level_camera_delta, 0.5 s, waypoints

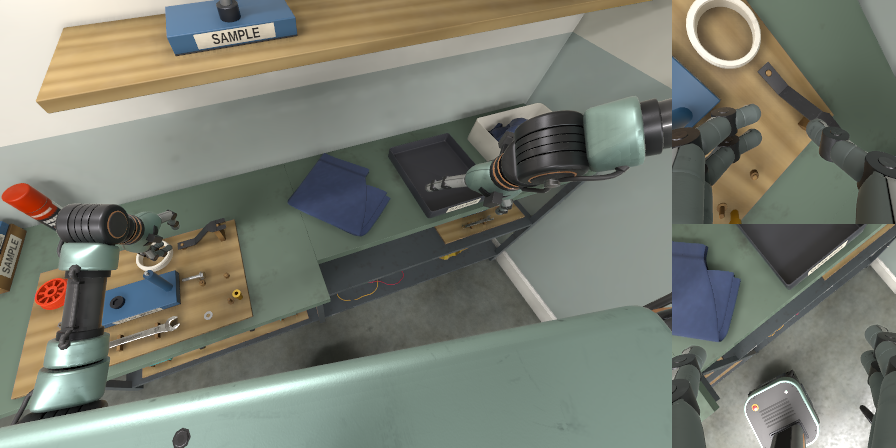R 272 447 349, 5 91 41, 96 7 -27, 126, tips 0 -75 146, 12 74 147, -12 74 147. L -421 594 337, -9 90 42, 42 -35 84, 37, tips 0 27 146, 12 -27 146, -12 -26 147. Base. Camera 1574, 0 85 53, 100 0 0

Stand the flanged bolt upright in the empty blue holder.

R500500500 L517575460446470473499t500500500i500500500m500500500 B500500500
